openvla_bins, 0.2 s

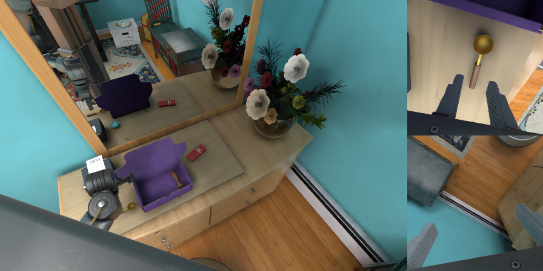R 580 142 337, 0 62 79, -96 -22 17, 110. L -332 273 761, -12 63 77, 50 70 -51, 33. Base. Head 16 52. Camera 1583, 0 -62 -79

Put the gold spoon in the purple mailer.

128 128 128 128 128 128 255 128 128 129 128 128 128 77 128 128 128 128 128
